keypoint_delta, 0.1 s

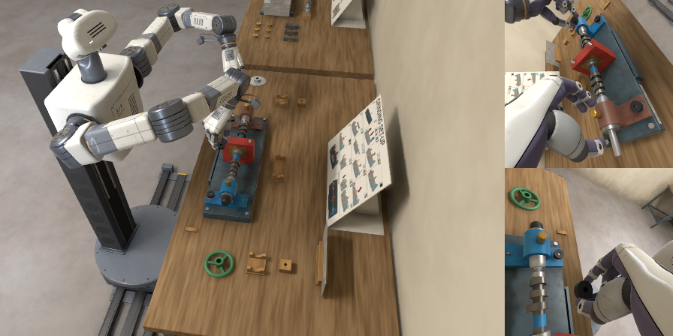R -110 956 986, 0 100 0, -67 0 -74, 13, tips 15 27 124, 15 65 126, 7 45 65, -10 42 57, -21 41 52. L -66 938 1305, 26 97 2, -3 -1 100, 48, tips 15 -15 124, 24 -78 125, 6 -78 125, -10 -41 66, -22 -39 60. Base. Camera 1145, 0 74 68, 100 0 0

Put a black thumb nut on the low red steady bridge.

R500500499492500490509501509t501506499i501493498m500500500r500500500l500500500 L500500499501500504501500495t500500500i500500500r500500500l500500500 B496539529
